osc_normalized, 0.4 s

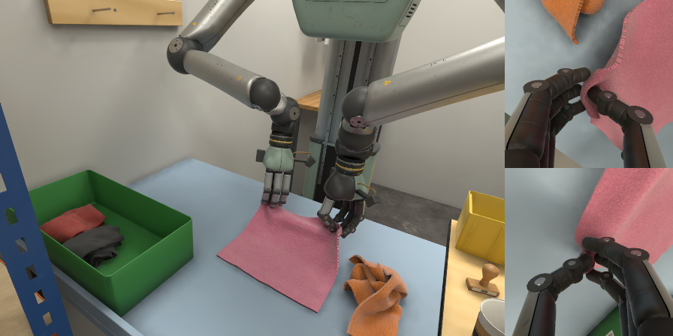R 297 -50 71, 24 7 -97, 78 58 23, 1, tips 0 -5 142, 23 1 143, 0 14 148, -23 2 143. L 306 129 71, 5 0 -100, 80 -60 4, 4, tips 0 7 142, 23 -8 145, 0 -15 147, -23 -8 145. Base. Camera 922 271 506, -76 -47 -44, -55 83 5

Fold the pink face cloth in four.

[0.123, 0.008, 0.088, 0.055, 0.069, -0.306, 1.00, 0.000, 0.000, 0.000, 0.000, 0.000, 0.000, 0.000, 0.000, 0.000, 0.000, 0.000, 0.000, 0.124, -0.007, 0.095, -0.009, 0.052, 0.311, 1.00, 0.000, 0.000, 0.000, 0.000, 0.000, 0.000, 0.000, 0.000, 0.000, 0.000, 0.000, 0.000, 0.000, 0.000, 0.000]
